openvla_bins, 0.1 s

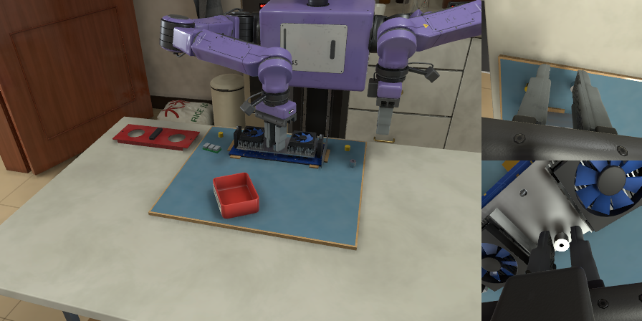R 92 -45 1091, 5 84 55, 73 34 -59, 21. L 345 -84 1009, 5 84 54, -29 53 -80, 27. Base. Camera 610, -5 -84 -54

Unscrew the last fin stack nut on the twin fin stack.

128 128 129 130 164 152 56 128 128 128 128 128 128 73 128 128 128
